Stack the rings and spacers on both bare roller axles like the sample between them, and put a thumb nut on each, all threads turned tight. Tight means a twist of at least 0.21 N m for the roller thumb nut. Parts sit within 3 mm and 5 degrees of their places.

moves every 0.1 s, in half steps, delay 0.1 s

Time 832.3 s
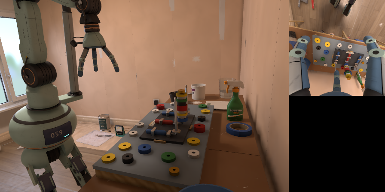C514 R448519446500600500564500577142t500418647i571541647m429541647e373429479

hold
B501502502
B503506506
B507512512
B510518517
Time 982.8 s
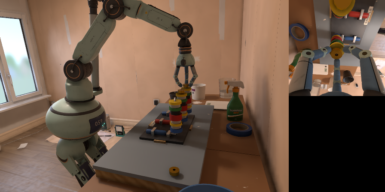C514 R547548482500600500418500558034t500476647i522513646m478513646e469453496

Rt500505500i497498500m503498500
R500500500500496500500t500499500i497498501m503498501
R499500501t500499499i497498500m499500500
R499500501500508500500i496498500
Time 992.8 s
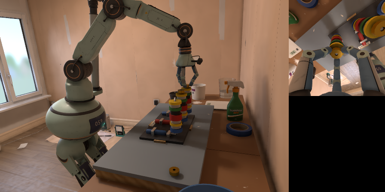C514 R547549482500600500400500494034t500474646i521511646m478513647e468453496

R500500500500492500500
R500502500500452500500
R500502500500406500500
R500502500500384500500
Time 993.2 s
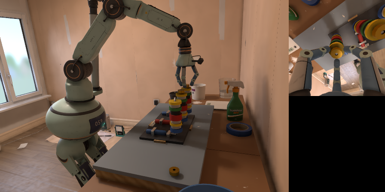C514 R547549482500600500405500470041t500471646i525514646m476514647e469453496

R500500500500380500500
R500500500500380500500
R500500500500382500500
R500500500500382500500
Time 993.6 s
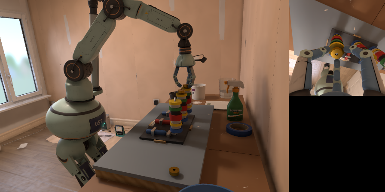C514 R547549482500600499464499407041t500471646i525514646m476514647e469453496

R500500500501380499500
R500500500501382499500
R501500499500382500500
R501500499500380500500
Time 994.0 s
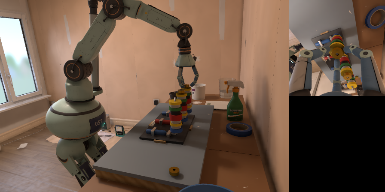C514 R547549482500600500550500413041t500471646i525514646m476514647e468453496

R500500500500380500500
R499500501500380500500
R500500500500380500500
R500500500500380500500
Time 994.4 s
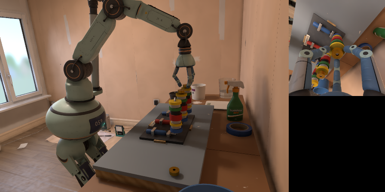C514 R547549482500600500599500486041t500471646i525514646m476514647e468453496

R500500500500382500500
R500500500500382500500
R500500500500380500500
R500500500500382500500
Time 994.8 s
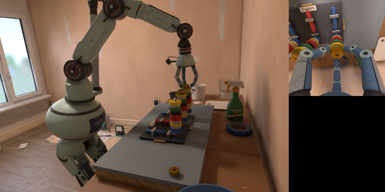C514 R547549482500600500573500568041t500471646i525514646m476514647e469453496

R500500500501382499500
R500500500501380499500
R500500500499380499500
R500500500499380499500
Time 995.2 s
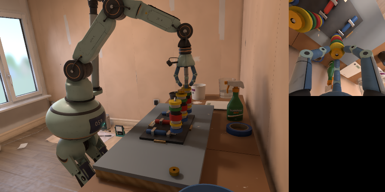C514 R547549482500600501504499600041t500471646i525514646m476514647e469453496

R500500500500382500500t500504500i496498500m504497500
R500500500500380500500
R500500500500388500500t500504500m504497500
R500500500500430500500t500504500i496498500m505498500
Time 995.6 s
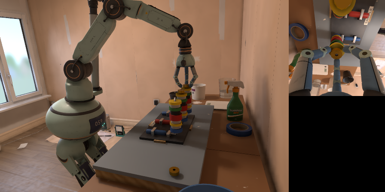C514 R547549482499600500424499565035t500474646i523513646m478513647e469453496

Rt500504500i497498500m505498500
R500500500501496499500t500504500i496498500m501500500
Rt500499500i496498500
Ri496498500m500500499
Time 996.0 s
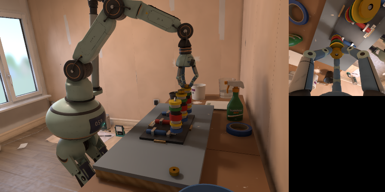C514 R547549482500600500408499539029t500478647i519511646m480511647e469453496

R500500500500508500500t500505498i497498498m507496497
R500500500499550501500t500509497i492495496m512494495
R500500500499596501500i493496496m511494496
R500500500500616500500t500508497i491495495m511493495
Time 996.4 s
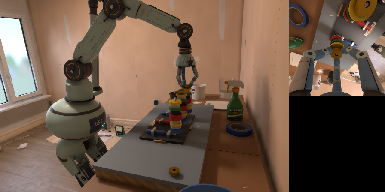C514 R547549482500600500421500561026t500478646i518510646m481511647e469453496

R499500499500618500500t500509497i489495495m512492495
R499500499500620500500t500510496i488494494m513492494
R500500500500618500500t500511496i487493494m515491493
R500500500501620501500
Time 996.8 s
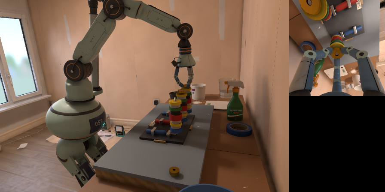C514 R547549482500600500497500600026t500479646i518510646m482511647e468453496

R499500499501622501500
R497500500499618501500i486493493m514491493
R499500501499620501500
R499500501501620501500
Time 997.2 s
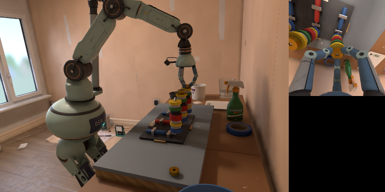C514 R547549482500600500576500565025t500480646i518510646m482511647e469453496

R500500500501620501500
R500500500500618500500
R500500500500620500500i486494494m514490493
R500500500500620500500
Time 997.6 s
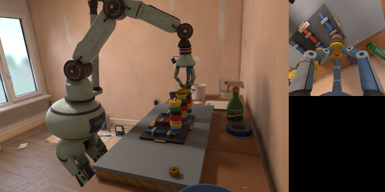C514 R547549482500600500600500492025t500480646i518510646m482511647e469453496

R500500500500622500500
R500500500500620500500i485494493
R500500500500618500500
R500500500500620500500
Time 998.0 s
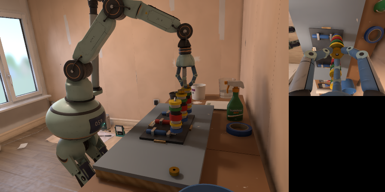C514 R547549482500600500556500417025t500480646i518510646m482511647e469453496

R500500500500620500500
R499500499500620500500
R499500499500620500500
R499500499500620500500
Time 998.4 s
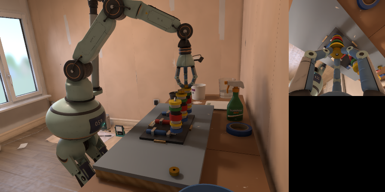C514 R547549482500600500470500405025t500479647i518510646m482511647e469453496

R499500499500618500500
R499500499500620500500
R500500500501610501500t501508496i489496495m511494495
R500500500501570501500t500503499i496499499m504498499
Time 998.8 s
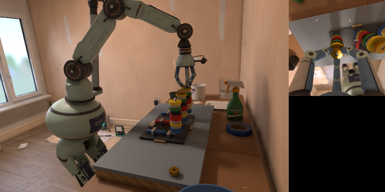C514 R547549482500600500407500464025t500479647i517510646m482510647e469453496

R499498499t500499500i501501500m499500500
Rt500497500i503502500m497501500
Rt500495500i504503500m496502500
Rt500494499i506503500m494504499
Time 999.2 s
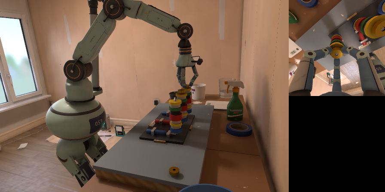C514 R547549482500600501400500495030t500477647i519511646m480511647e469453496

Ri504502500m496503499
Rt500498500m498501500
R501500501500468500500
R500502500499422499500
